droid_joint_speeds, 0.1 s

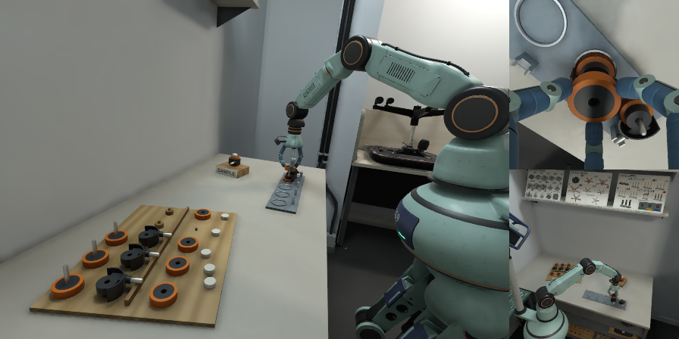R joints 42 57 71 5 49 30, 451 -416 89, -1 1 -100, 27 -96 -1, 44, tips 0 -30 146, 26 15 146, -26 15 146. Torso joints 307. Base. Camera 340 711 391, 23 -93 -29, -96 -26 9

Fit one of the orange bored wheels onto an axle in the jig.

[-0.01, 0.15, -0.07, 0.00, -0.07, 0.01, 0.79, 0.000, 0.000, 0.000, 0.000, 0.000, 0.000, 0.000, 0.000, 0.000, 0.000, 0.000, 0.000, 0.00]
